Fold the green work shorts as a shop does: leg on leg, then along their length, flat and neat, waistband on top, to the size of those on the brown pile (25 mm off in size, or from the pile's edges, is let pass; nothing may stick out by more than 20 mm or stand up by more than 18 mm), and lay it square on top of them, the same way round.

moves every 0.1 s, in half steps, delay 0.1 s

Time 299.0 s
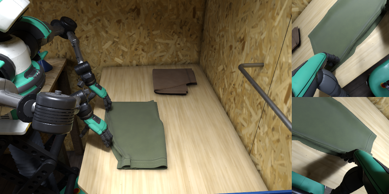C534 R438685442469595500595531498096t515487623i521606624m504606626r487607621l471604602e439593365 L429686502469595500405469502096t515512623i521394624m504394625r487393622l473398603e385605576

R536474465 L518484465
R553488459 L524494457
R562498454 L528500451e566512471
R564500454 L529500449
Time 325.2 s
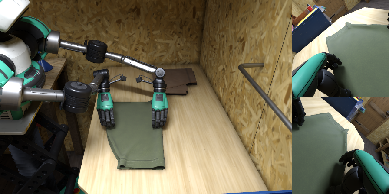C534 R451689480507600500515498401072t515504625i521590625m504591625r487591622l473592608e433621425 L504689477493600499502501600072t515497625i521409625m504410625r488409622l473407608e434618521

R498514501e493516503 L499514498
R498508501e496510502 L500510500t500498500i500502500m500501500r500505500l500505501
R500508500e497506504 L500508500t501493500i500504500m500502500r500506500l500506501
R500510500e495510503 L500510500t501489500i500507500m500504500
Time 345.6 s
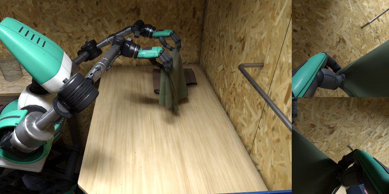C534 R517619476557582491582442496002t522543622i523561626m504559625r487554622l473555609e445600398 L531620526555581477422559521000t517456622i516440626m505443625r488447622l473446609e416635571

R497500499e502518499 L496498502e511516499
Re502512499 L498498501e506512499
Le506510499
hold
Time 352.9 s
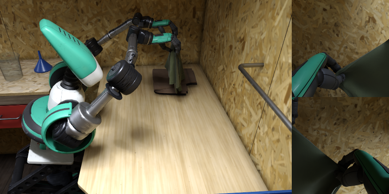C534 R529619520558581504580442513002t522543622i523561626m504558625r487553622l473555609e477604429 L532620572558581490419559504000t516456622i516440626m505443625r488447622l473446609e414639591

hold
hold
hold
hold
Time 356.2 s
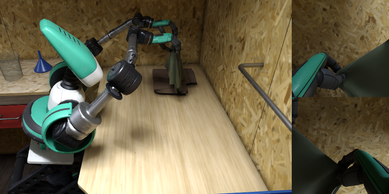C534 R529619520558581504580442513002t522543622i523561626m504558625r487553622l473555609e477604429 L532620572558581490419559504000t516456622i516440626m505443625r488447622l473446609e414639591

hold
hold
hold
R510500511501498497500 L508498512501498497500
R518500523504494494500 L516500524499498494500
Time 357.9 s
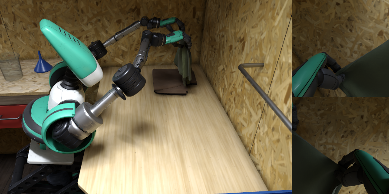C534 R545620539566572522569430519002t522543622i523561626m504558625r487553622l473555609e480611438 L546620591570571493429571500000t517456622i516440626m505443625r488447622l473446609e421642589

R525500528505492493500e515536517 L519500531500498491500
R526500527505492493500e516540519 L519498531501498493500
R525502524505492493500e513536514 L519502526499498494500
R526504521505494491500 L519502522498498492500
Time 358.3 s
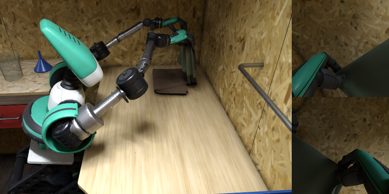C534 R550620544568568527565427520002t522543622i523562626m504558625r487553622l473555609e482618443 L550620597574567494432574500000t517456622i516440626m505443625r488447622l473446609e424644588

R525504519503496492500 L519502522500496491500
R524504517503496492500 L521504521501498493500
R524504517503494492500 L520504519501498493500
R526506517505496493500 L520504519501498493500
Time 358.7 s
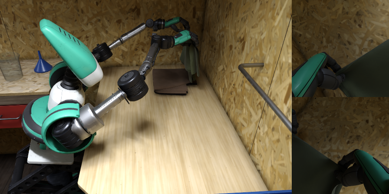C534 R556621549571564531560423521002t522543622i523562626m504558625r487553622l473555609e482622447 L555621602577563494437577499000t517456622i516440626m505443625r488447622l473446609e429645586

R527506518505496493500 L518504520500498491500
R525506519503496492500 L519504522500498491500
R525504519503496492500 L521504521500498491500
R524504517503496492500 L521504521499498494500
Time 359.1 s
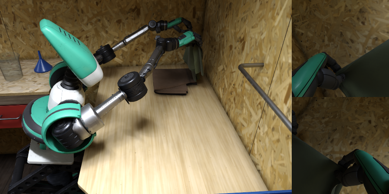C534 R561623554572560535556420522002t522543622i523562626m504558625r487553622l473555609e482626451 L560623606581559496441581499000t517456622i516440626m505443625r488447622l473446609e434647583

R526506517503496492500 L520502519499498494500
R527504518503496492500 L520502519500498491500
R525502519505494493500 L519504522500498491500
R521502516505494493500e473540546 L518506520501498493500
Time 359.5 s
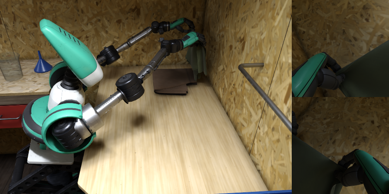C534 R567624558574556538551417522002t522543622i523562626m504558625r487553622l473555609e478631459 L565624610584555496445584498000t517456622i516440626m505443625r488447622l473446609e441647578

R514504506502498495500e482532531 L511502510
R508506498e489516514
L498496501
hold
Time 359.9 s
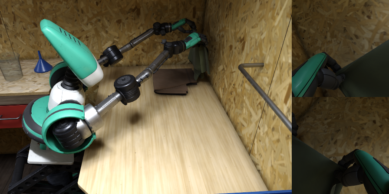C534 R569625560575553540549415522002t522544622i523562626m504558625r487553622l473555609e475637465 L567625612585553497447585498000t517456622i516440626m505443625r488447622l473446609e446645574

hold
hold
hold
hold
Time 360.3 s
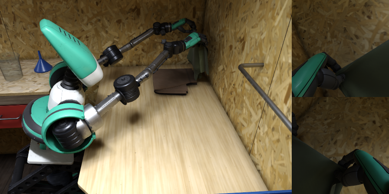C534 R569624560575553540549415522002t522544622i523562626m504558625r487553622l473555609e474637466 L567624612585553497447585498000t517456622i516440626m505443625r488447622l473446609e446645574

hold
hold
hold
hold
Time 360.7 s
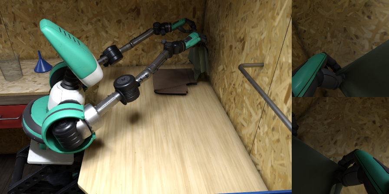C534 R569624560575553540548415522002t522544622i523562626m504558625r487553622l473555609e474637466 L567624612585553497447585498000t517456622i516440626m505443625r488447622l473446609e446645574

hold
hold
hold
hold
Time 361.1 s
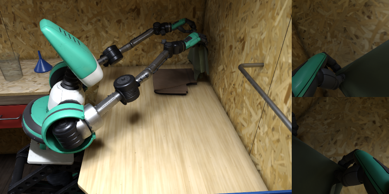C534 R569624560575553540548415522002t522544622i523562626m504558625r487553622l473555609e474637466 L567624612585553497447585498000t517456622i516440626m505443625r488447622l473446609e446645574

hold
hold
hold
hold
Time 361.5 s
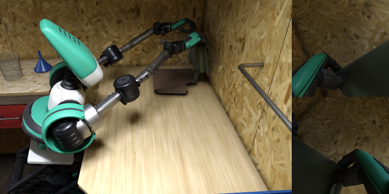C534 R569624560575553540548415522002t522544622i523562626m504558625r487553622l473555609e474637466 L567624612585553497447585498000t517456622i516440626m505443625r488447622l473446609e446645574

hold
hold
hold
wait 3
R499504498 L498504501
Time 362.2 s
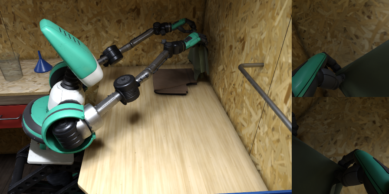C534 R569624560575553540548415522002t522544622i523562626m504558625r487553622l473555609e474637466 L567624612585553497447585498000t517456622i516440626m505443625r488447622l473446609e446645574

R499512498 L496512500
R499516498 L496518500
R499516498 L496518502
R497516499 L496516500
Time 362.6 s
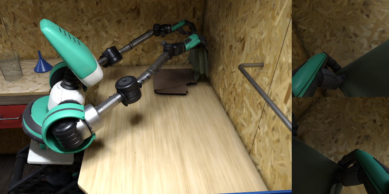C534 R569627560575553540548415522002t522544622i523562626m504558625r487553622l473555609e476637464 L567627612585553497447585498000t517456622i516440626m505443625r488447622l473446609e444647575

R497518499 L496516500
R495516498499498503500 L492516502499500503500
R492514497498494505500 L489514501498500505500
R489512496497494508500 L488514499499500507500
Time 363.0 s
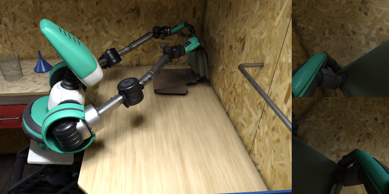C534 R568631560574554540549416522002t522544622i523562626m504558625r487553622l473555609e478638462 L566631612584554497446584498000t517456622i516440626m505443625r488447622l473446609e443650577

R488514494497494508500 L486514498499500507500e477500518
R488514497497494508500 L486514498500500509500e477498518
R486512498495492509500 L485514501500500509500
R486512498494494510500 L487514500499500507500
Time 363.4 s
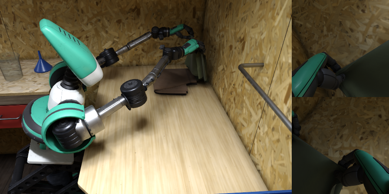C534 R566634560569558542552419526001t522543622i523562626m504558625r487553622l473555609e482637457 L564634612581558497442581498000t517456622i516440626m505443625r488447622l473446609e439651580

R486508498493494512500 L484510499499500507500
R486506498492496515500 L481510498499500507500
R484504499492496515500 L481510498499500507500
R482506500492494515500 L482512500499500507500
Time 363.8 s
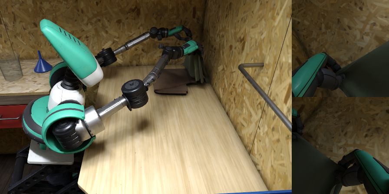C534 R563638559562567541559426532001t522543622i523562626m504558625r487553622l473555609e483636455 L560637612578563497437578497000t517456622i516440626m505443625r488447622l473446609e435651582

R484508499492494515500 L484512499499500507500
R484508499492496515500 L484512499499500507500
R484506499492496515500 L481510498499500507500
R484506499492496515500 L481510498499500507500
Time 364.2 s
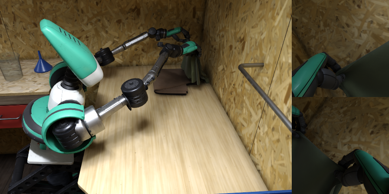C534 R560640559554574539564433538001t522543622i523562626m504558625r487553622l473555609e483635454 L558640612575566497434575497000t517456622i516440626m505443625r488447622l473446609e432652585

R484508499492494515500r500499500 L481510498499500507500
R484508499492494515500 L484510499499500507500
R486508498491496513500 L484510499
R490504498494498510500 L490506498499500503500
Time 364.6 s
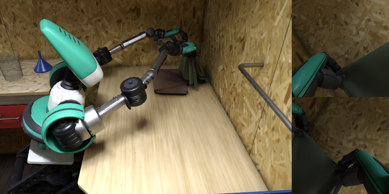C534 R556643559543583536570444544001t522543622i523562626m504558625r487552622l473555609e482635456 L554642612572570497430572497000t517456622i516440626m505443625r488447622l473446609e428652587

hold
hold
hold
hold
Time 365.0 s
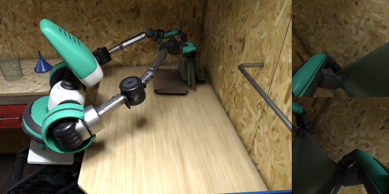C534 R556643559540585534572448546002t522543623i523561626m504558625r487552622l473555609e481634457 L553643612571570496430571497000t517456622i516440626m505443625r488447622l473446609e427652587

hold
hold
hold
hold
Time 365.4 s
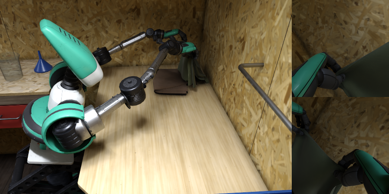C534 R556643559540585534572447546002t522543623i523561626m504558625r487552622l473555609e481634457 L553643612571570496430571497000t517456622i516440626m505443625r488447622l473446609e427652587

hold
hold
hold
hold
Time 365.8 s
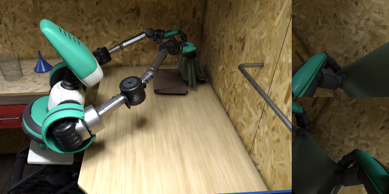C534 R556643559540585534572447546002t522543623i523561626m504558625r487552622l473555609e481634457 L553643612571570496430571497000t517456622i516440626m505443625r488447622l473446609e427652587

hold
hold
R497498499 L496498500
R493504499502500499500 L491504500501500502500
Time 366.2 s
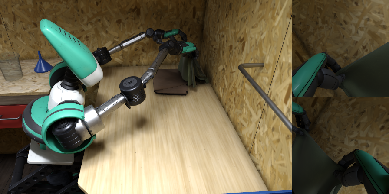C534 R556643559540585534572447546002t522543623i523561626m504558625r487552622l473555609e481634457 L553643612571570496430571497000t517456622i516440626m505443625r488447622l473446609e427652587

R488512499501500497500 L487512500
R486518498 L487518500500500504500
R484518499e512500479 L485518501
R483516497502500499500e512496479 L484516499499500503500e482500509
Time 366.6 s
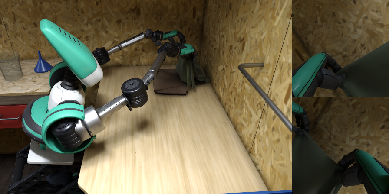C534 R553646559541584534571446546001t522543623i523561626m504558625r487552622l473555609e483635454 L551646611569572496428569497000t517456622i516440626m505443625r488447622l473446609e424653588

R483518497 L484518499499500503500
R481514498502502499500 L481512498499500503500
R479520497 L479522499
R479518499501504497500 L482518500501500502500
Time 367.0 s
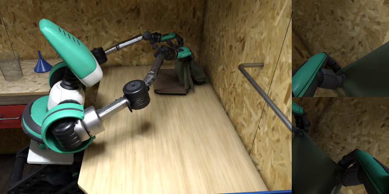C534 R550650559542584535571445544001t522543623i523561626m504558625r487552622l473555609e485635450 L547650611568573496427568496000t517456622i516440626m505443625r488447622l473446609e420653590

R481518498 L479516499501500502500
R479518499500504500500 L479516499499500503500
R479516499500504500500 L479516499
R478518500500504500500 L479518499499500503500
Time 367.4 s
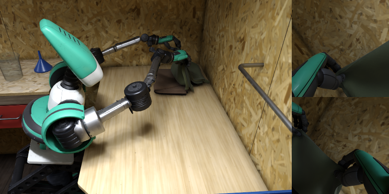C534 R546654559544583534572445542002t522543623i523561626m504558625r487552622l473555609e487636448 L544654611567574496426567496000t517456622i516440626m505443625r488447622l473446609e415655592

R479518499499504498500 L479518499
R479518499499504498500 L479516499501500502500
R479518499502504499500 L479516499501500502500
R479518499502504499500 L479518499499500503500
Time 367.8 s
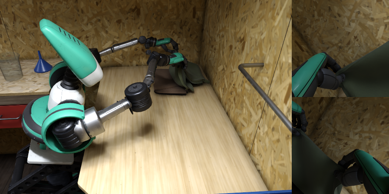C534 R542658559546583533572444540002t522543623i523561626m504558625r487552622l473555609e487636448 L539658611566575496425566496000t517456622i516440626m505443625r488447622l473446609e411655593

R479518497500504500500 L479518499
R479518499499504498500 L479518499499500503500
R479518499499504498500 L481516498
R487510500 L487508500
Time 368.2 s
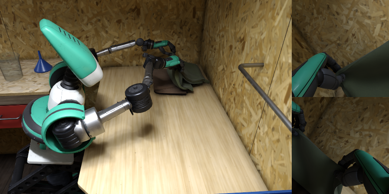C534 R538662558548582532573443538002t522543623i523561626m504558625r487552622l473555609e488637448 L535662611565576496424565496000t517456622i516440626m505443625r488447622l473446609e406656594

hold
R499498498
L500500500
hold
hold
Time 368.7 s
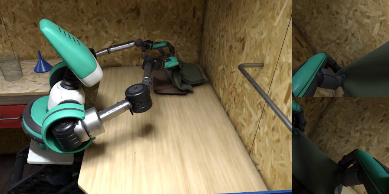C534 R537663558548582532573443537002t522543623i523561626m504558625r487552622l473555609e488637448 L534663611565576496424564496000t517456622i516440626m505443625r488447622l473446609e404656594

R500498500502500499500
R497500499 L497498499
R490506498500502500500 L491504500501500502500
R484512499500504500500 L484510499
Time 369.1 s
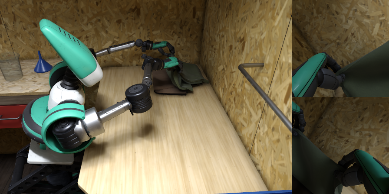C534 R537663558548582532573442537002t522543623i523561626m504558625r487552622l473555609e488638448 L534663611565576496424564496000t517456622i516440626m505443625r488447622l473446609e404656594

R479514499500504500500 L479514499
R478514500500504500500 L479514499
R479514499500504500500 L479514499
R478514500500504500500 L479514499499500503500
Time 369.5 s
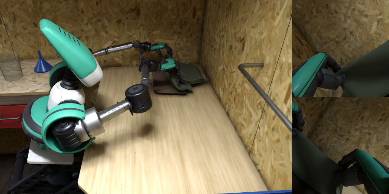C534 R533666558549582531574442535002t522543623i523561626m504558625r487552622l473555609e487638448 L531666610564577496423564496000t517456622i516440626m505443625r488447622l473446609e400656594

R479514499499504498500 L479512499
R479514499499504498500 L480514501
R479516499500504500500 L480514501
R479516499500506500500 L479514499501500502500
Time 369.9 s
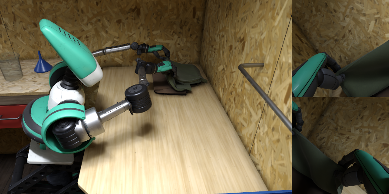C534 R529670558551581529575442532002t522543623i523562626m504558625r487552622l473555609e487639449 L526670610563578496422563496000t517456622i516440626m505443625r488447622l473446609e396656595

R479516499i497477491e499514507 L479514499
R479514499500504500500e501520506 L479514499499500503500
R481514498500504500500e501522506 L479514499
R481514498500506500500e499520507 L480514501
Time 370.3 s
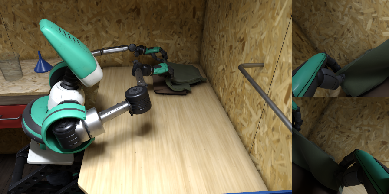C534 R525673558551581528576442530001t521544622i518562626m504557625r487552622l473555609e487641451 L522673610562578496422562496000t517456622i516440626m505443625r488447622l473446609e392655594

R481512498 L480512501
R481514498500504500500 L482512500501500502500
R484512499500506500500 L483512502499500503500
R484512499500506500500 L483512502499500503500
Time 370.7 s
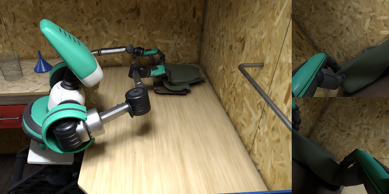C534 R521676558552581526576442528001t521544622i517562626m504557625r487552622l473555609e486644452 L519676610561579496421561496000t517456622i516440626m505443625r488447622l473446609e388655594

R482512500500506500500 L483512502499500503500
R481512498500506500500 L482512500
R481512498500506500500 L482512500501500502500
R484512499 L482512500501500502500
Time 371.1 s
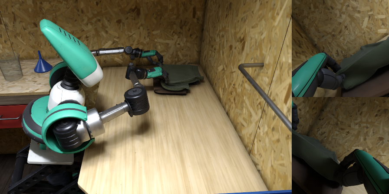C534 R518679558553581524577442524001t521544622i517562626m504557625r487552622l473555609e485645454 L515679610560580496420560496000t517456622i516440626m505443625r488447622l473446609e385654594

R482514500500504500500 L483512502499500503500
R484512499500506500500 L483512502
L489508501
hold
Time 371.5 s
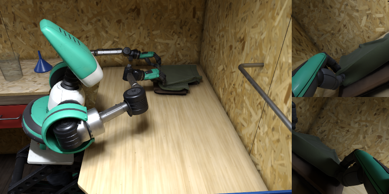C534 R514681558554581523578441522001t520544622i517562626m504557625r487552622l473555609e484647456 L512681610559580496419559496000t517456622i516440626m505443625r488447622l473446609e382653594

R499500498
hold
hold
hold
R495502498501500497500 L496502500501500497500
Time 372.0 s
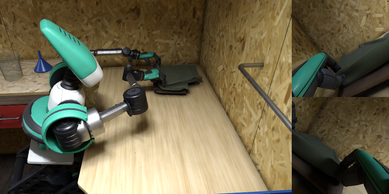C534 R514682557554581522578441522001t520544622i517562626m504557625r487552622l473555609e484647457 L512681609559580495419559496000t517456622i516440626m505443625r488447622l473446609e382653593

R490506498501502493500 L491506500500500496500
R488508499501502493500e497514504 L488510499501500493500
R488508497501502493500e498520505 L488510499501500493500
R489508496503504492500e499522503 L488510499501500493500
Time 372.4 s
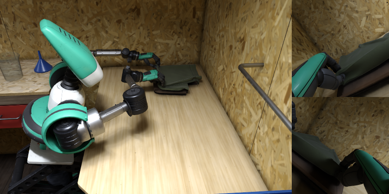C534 R513683557557579523576439521001t520544622i517562626m504558625r487552622l473555609e483648458 L511682609562579496421561497000t517456622i516440626m505443625r488447622l473446609e380652593

R489510496e498520505 L488510499499498494500
R490508498502502495500e497510504 L488508503499498494500
R492506497502502495500e495500504 L490508503499500494500e489512496
R492506497502502495500e495498507 L491508500500500496500e492518497
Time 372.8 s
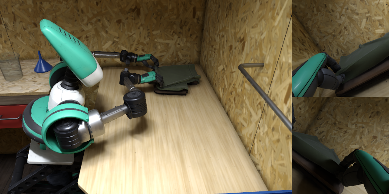C534 R511684557561576523574435519001t520544622i517562626m504558625r487552622l473555609e483651458 L509684609565576496424565496000t517456622i516440626m505443625r488447622l473446609e378652593

hold
L498506501
hold
hold
